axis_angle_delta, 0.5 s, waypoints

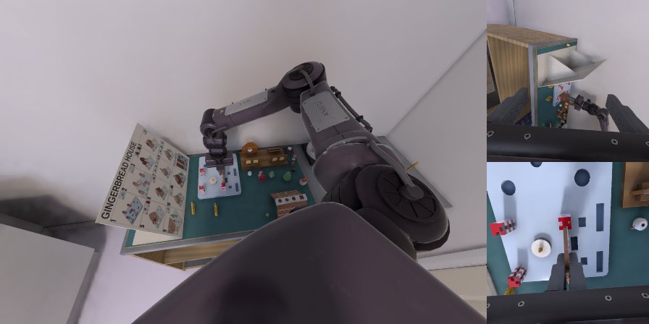R 506 -228 96, 0 0 -100, -50 -86 0, 4. L 262 440 365, 66 -56 -50, 45 -23 86, 110. Base. Head -38 52. Camera 112 -45 715, 48 -38 -79, -61 -79 0

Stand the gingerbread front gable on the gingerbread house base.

right position: -0.1 0.1 -0.1; rotation: 0.33 -0.93 -0.17 0.1; gripper: 1.9
left position: 0.0 0.0 0.0; rotation: 0.75 -0.65 -0.12 0.1
base: 0.0 0.0 0.0
